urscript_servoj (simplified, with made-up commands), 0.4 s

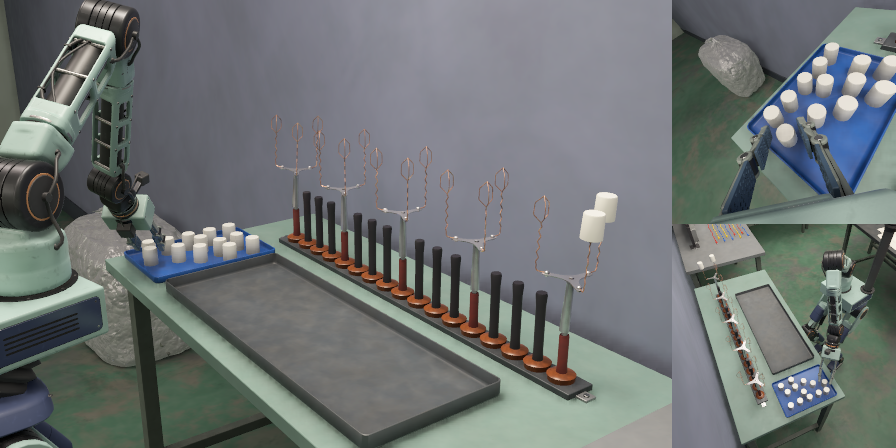R joints -21 48 20 119 18 -31 -27, 503 378 60, 56 43 -71, 60 -80 -1, 46. Torso joints 303. Base. Camera -505 -1156 696, 70 64 -32, 67 -74 -2
servoj([-0.3744, 0.8311, 0.3556, 2.0703, 0.3164, -0.5378, -0.4712])
rq_move(170)
set_torso([0.303])
set_base([0.000, 0.000, 0.0000])

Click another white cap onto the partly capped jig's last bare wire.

servoj([-0.3724, 0.8766, 0.3545, 2.0587, 0.2938, -0.5690, -0.4641])
